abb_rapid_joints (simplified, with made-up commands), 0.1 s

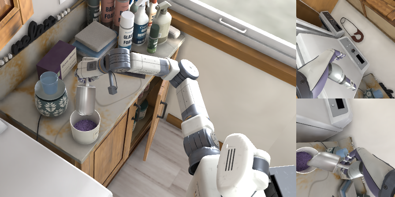R joints -42 81 72 113 63 -86 7, 431 -577 283, 2 -39 -92, 99 -10 6, 10, tips 15 34 124, 24 58 126, 6 60 125, -10 43 56, -22 42 51. L joints 46 16 -31 140 21 -87 115, 483 -7 353, 35 -91 -19, -93 -37 5, 96, tips 15 12 123, 21 -106 124, 4 -106 125, -13 -107 122, -28 -104 102. Torso joints 660. Base. Camera 479 359 1387, -19 -59 -79, -98 16 12
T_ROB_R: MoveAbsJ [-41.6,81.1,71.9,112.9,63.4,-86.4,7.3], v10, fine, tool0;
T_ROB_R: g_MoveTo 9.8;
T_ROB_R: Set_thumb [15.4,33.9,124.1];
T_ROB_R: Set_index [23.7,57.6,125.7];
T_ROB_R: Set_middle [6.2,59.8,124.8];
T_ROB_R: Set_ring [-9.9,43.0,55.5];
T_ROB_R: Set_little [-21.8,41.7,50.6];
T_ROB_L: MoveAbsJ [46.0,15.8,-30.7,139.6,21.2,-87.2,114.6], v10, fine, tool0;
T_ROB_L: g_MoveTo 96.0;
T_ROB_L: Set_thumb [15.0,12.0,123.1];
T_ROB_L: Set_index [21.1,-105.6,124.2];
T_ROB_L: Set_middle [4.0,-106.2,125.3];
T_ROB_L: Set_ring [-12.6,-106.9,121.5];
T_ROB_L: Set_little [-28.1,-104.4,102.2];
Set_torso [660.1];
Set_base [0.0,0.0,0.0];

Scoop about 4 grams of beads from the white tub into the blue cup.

T_ROB_R: MoveAbsJ [-44.1,78.9,68.6,118.6,57.0,-82.7,10.9], v300, fine, tool0;
T_ROB_R: g_MoveTo 0.0;
T_ROB_R: Set_thumb [17.2,54.1,116.6];
T_ROB_R: Set_index [22.2,47.0,121.9];
T_ROB_R: Set_middle [5.8,50.7,120.8];
T_ROB_R: Set_ring [-10.1,42.8,55.6];
T_ROB_R: Set_little [-21.3,41.3,51.5];
T_ROB_L: MoveAbsJ [45.9,15.8,-30.8,139.6,21.1,-87.2,114.7], v10, fine, tool0;
Set_base [0.1,0.0,0.0];
